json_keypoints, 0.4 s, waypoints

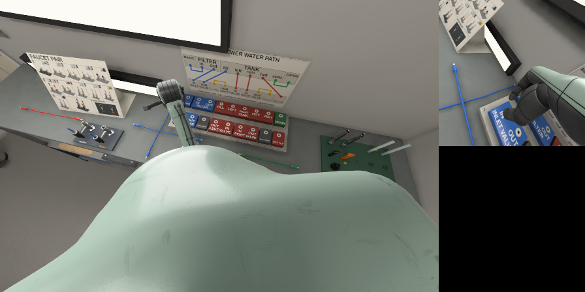R 617 50 1036, 1 5 -100, 100 4 1, 11, tips 20 35 148, 21 77 150, 8 53 90, -13 48 79. Base. Camera 86 -20 1641, 38 -14 -91, -34 -94 0
{"arm": {"points": [615.4, 44.5, 1155.8, 601.2, 49.7, 1035.7, 632.5, 51.1, 1036.2], "thumb": [19.5, 34.6, 148.3], "index": [20.7, 77.3, 150.1], "middle": [7.8, 52.7, 89.7], "ring": [-13.4, 48.3, 79.2]}, "base": [0.0, 0.0, 0.000]}

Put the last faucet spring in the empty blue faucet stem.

{"arm": {"points": [579.7, -102.6, 1155.8, 564.2, -104.7, 1035.8, 595.5, -100.6, 1035.8], "thumb": [19.6, 34.4, 148.4], "index": [20.6, 77.1, 150.1], "middle": [7.4, 52.8, 89.2], "ring": [-13.4, 48.8, 78.6]}}
